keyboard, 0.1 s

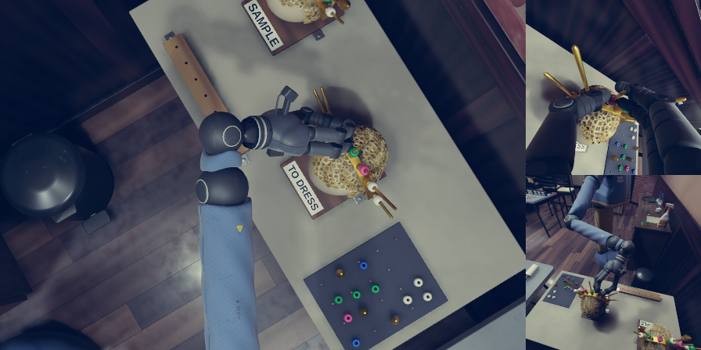R 133 1250 207, 82 55 13, 51 -62 -60, 8, tips 0 -16 176, 15 11 176, -15 17 178. Base. Camera 1520, -1 100 9, 100 1 0

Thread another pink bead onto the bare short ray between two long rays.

> x2 thumb 0 -3 1 index 0 1 0 middle 0 4 1
